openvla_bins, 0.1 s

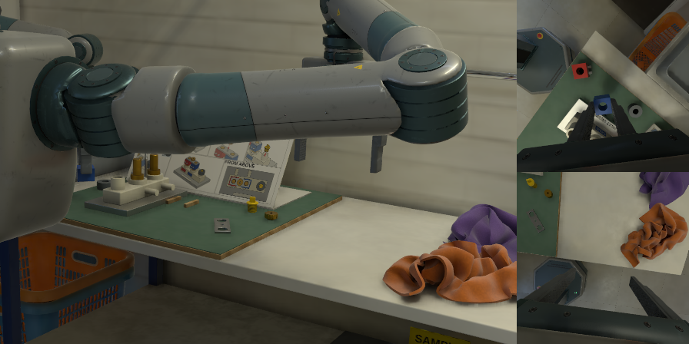R 132 -22 1327, -4 97 22, 86 15 -49, 128. L -389 -13 1784, -3 97 23, -29 -23 93, 38. Base. Camera 495, 4 -97 -23

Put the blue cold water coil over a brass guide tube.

128 128 128 128 128 128 255 144 116 125 129 107 123 55 128 128 128
